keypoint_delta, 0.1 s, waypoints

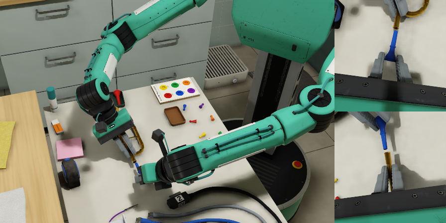R -74 931 811, 49 82 -27, -85 40 -34, 8. L -29 933 717, -48 79 38, 85 31 42, 24. Camera 963, 3 68 73, 100 -4 0

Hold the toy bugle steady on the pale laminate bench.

R505498504485506491498498497 L499501502480492489520507509
